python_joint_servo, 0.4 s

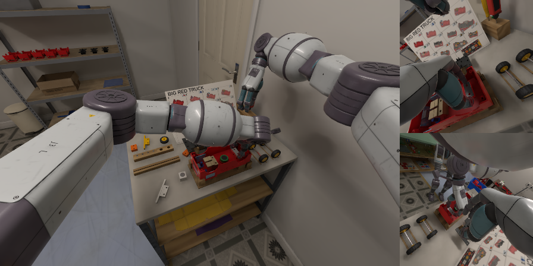R joints 113 20 -93 35 124 -110 -120, 851 -209 269, 0 0 -100, -76 65 0, 41, tips 21 27 153, 34 88 154, 9 89 154. L joints 104 7 -103 88 48 -89 113, 732 -158 89, 0 -1 -100, -91 -42 0, 29, tips 22 -22 153, 22 -87 155, 9 -56 79. Torso joints 488. Base. Camera 196 2 661, 76 2 -66, 2 -100 0
right.servo_j([1.966, 0.356, -1.622, 0.613, 2.166, -1.912, -2.090])
right.gripper.move(0.041)
right.move_thumb(0.021, 0.027, 0.153)
right.move_index(0.034, 0.088, 0.154)
right.move_middle(0.009, 0.089, 0.154)
left.servo_j([1.822, 0.119, -1.799, 1.540, 0.831, -1.551, 1.979])
left.gripper.move(0.029)
left.move_thumb(0.022, -0.022, 0.153)
left.move_index(0.022, -0.087, 0.155)
left.move_middle(0.009, -0.056, 0.079)
torso.move(0.488)
base.move(0.000, 0.000, 0.000)

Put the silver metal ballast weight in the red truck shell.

right.servo_j([1.966, 0.357, -1.622, 0.615, 2.166, -1.911, -2.089])
right.move_thumb(0.022, 0.027, 0.153)
left.servo_j([1.807, 0.121, -1.801, 1.533, 0.819, -1.541, 1.986])
left.gripper.move(0.013)
left.move_thumb(0.023, -0.039, 0.150)
left.move_index(0.024, -0.070, 0.151)
